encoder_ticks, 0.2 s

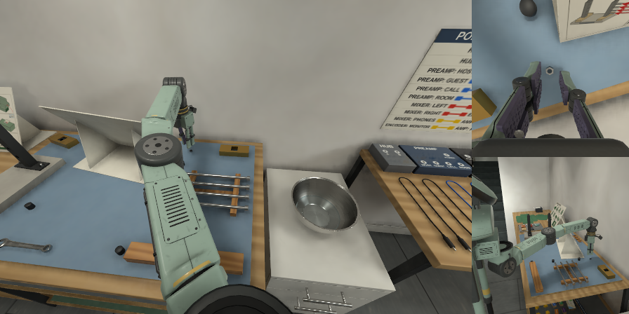R joints -36 98 94 31 82 95 31, 890 245 76, 0 0 -100, 45 89 0, 24. Torso joints 600. Base. Camera 240 3 557, 75 3 -66, 3 -100 0
1639,3165,3121,2404,2981,3124,2405,24,600,0,0,2048

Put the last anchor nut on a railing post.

1643,3150,3126,2402,2986,3109,2398,24,599,0,0,2048
